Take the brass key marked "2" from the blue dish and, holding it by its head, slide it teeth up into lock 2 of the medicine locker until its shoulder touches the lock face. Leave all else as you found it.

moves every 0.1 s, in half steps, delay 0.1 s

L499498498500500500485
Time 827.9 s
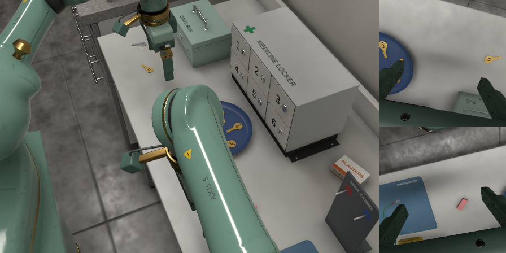C551 R496655334500600500464500593110e513612264 L478670437500600500464501593110e413636464

R503502500510500503500 L508504490500504500500
R507506503525502507500 L522510475500512500481
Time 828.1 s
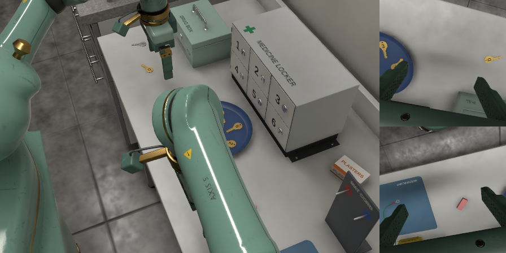C551 R496655335499600502464497593110e513613263 L478671437500600499465501594095e414636464

R512510504541504513500 L541518457500520500500
R516514509554504518500 L555522442500528500485
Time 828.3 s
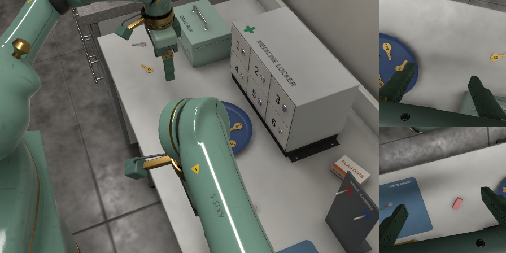C551 R497656335496599512465487593110e513615260 L481672434500600499470501595081e416637464

R518514512563502520500 L562524435500530500500
R519512513567504519500 L563524434502530499485
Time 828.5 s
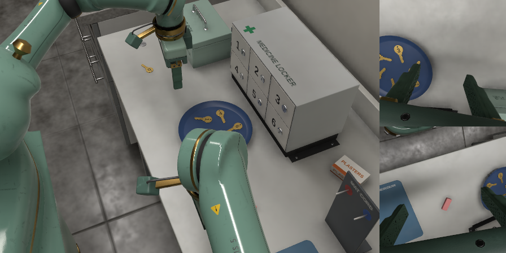C551 R499657336489594533468465588110e514625251 L488675427500600499481500598066e424638461

R517510517568504521500 L562522435500530497500
R517510520569502522500 L562524435499530498485e575528457
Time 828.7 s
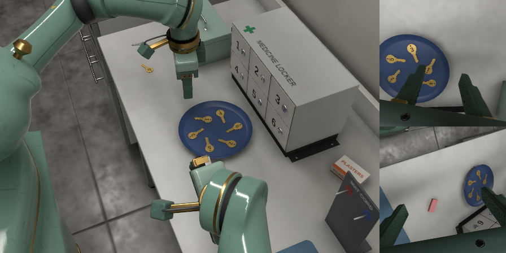C551 R501658338483581556472442576110e512636241 L495677420500600500492500600051e433639458

R516508523569502522500 L562526435500530500500e573532451
R516504526569504522500 L562532435500532500491
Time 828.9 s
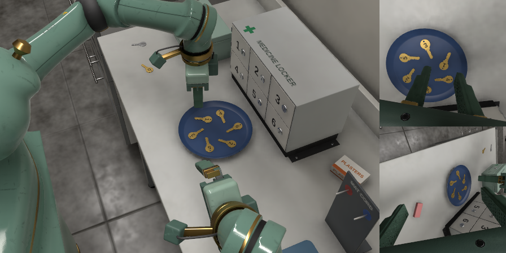C551 R503659340477563575479422559110e508646233 L501680413499600500503500600036e441642453

R516502526567504522500 L558540440500536497500
R517502527564504521500 L553552446500540497500
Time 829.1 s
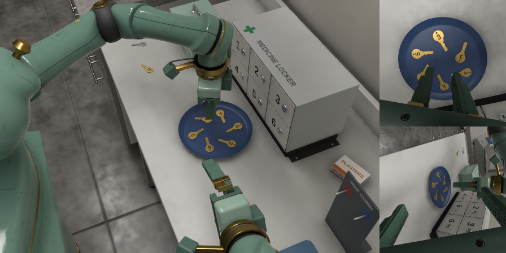C551 R505659343474540588487408538110e503655228 L508684406499600500516500599027e449645447

R514502524556504517500 L541554457499538498500
R511502516544504513500 L527544472500530497500
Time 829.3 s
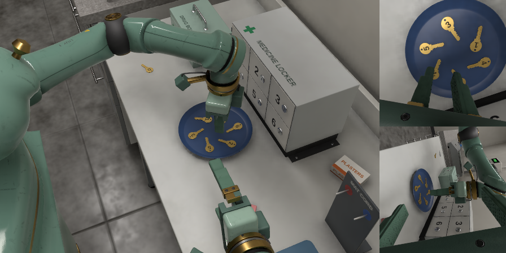C551 R508660346473512596496401512110e498669227 L514691399499600500534501594027e456653439

R505500511526502509500 L512526486500518497500
hold
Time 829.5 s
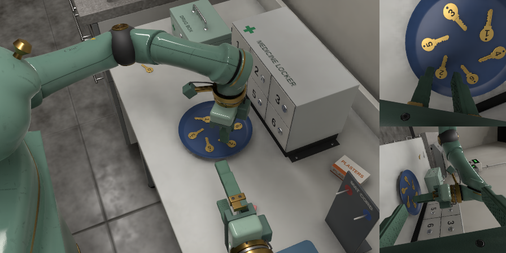C551 R508660347474503596499400503110e497672228 L516694397500600500540500592027e457655438

R498500501503502500500 L500502500
hold
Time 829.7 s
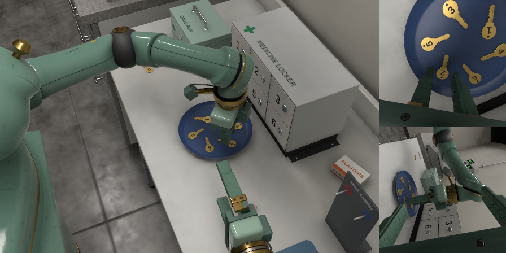C551 R509660348474500597500400500110e496675229 L516695397500600500541500591027e457656437

hold
hold
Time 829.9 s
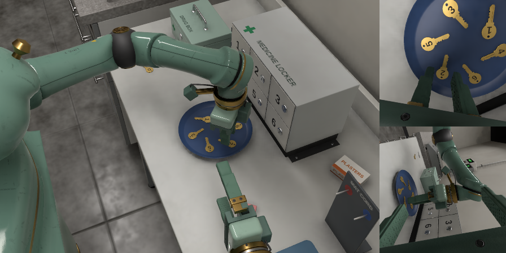C551 R509660348475500597500400500110e496675228 L516695397500600500541500591027e457656437

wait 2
R497498500 L498496501
hold
R498498501
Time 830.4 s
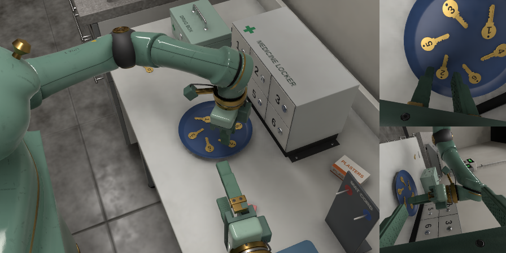C551 R509660348475500597500400500110e496675228 L516695397500600500541500591027e457656437

R498498501
hold
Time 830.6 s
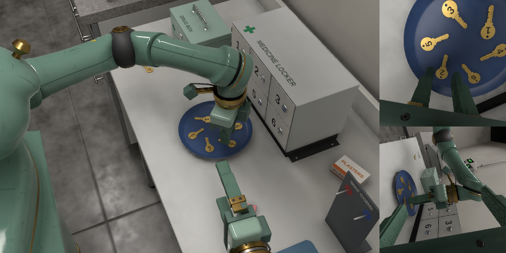C551 R508660348475500597500400500110e496675228 L516695397500600500541500591027e457656437

L499502498
L505512497
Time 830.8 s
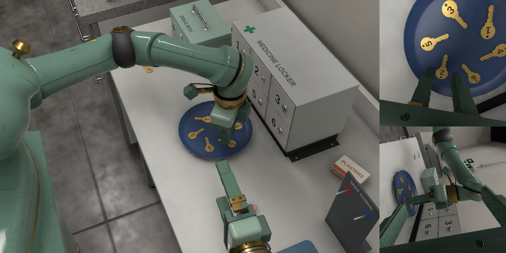C551 R508660348475500597500400500110e496675228 L516695397500600500541500591027e457656437

L509522496e508520487
L508524497e505522489
